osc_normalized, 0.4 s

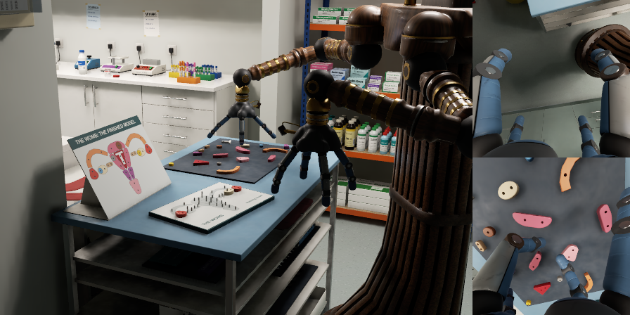R 483 -639 87, 0 0 -100, 18 98 0, 37, tips 0 -29 179, 146 0 158, 0 28 179, -145 0 157. L 479 430 234, 0 0 -100, -2 -100 0, 195, tips 0 110 179, 110 0 179, 0 -110 179, -110 0 179. Base. Camera 964 1904 774, -17 -94 -29, -98 17 1

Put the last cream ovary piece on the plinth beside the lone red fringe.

[-0.182, -0.660, -0.033, 0.005, 0.005, -0.307, 0.62, 0.000, 0.000, 0.000, 0.000, 0.000, 0.000, 0.000, 0.000, 0.000, 0.000, 0.000, 0.000, 0.000, 0.000, 0.000, 0.000, 0.000, 0.000, -1.00, 0.000, 0.000, 0.000, 0.000, 0.000, 0.000, 0.000, 0.000, 0.000, 0.000, 0.000, 0.000, 0.000, 0.000, 0.000]
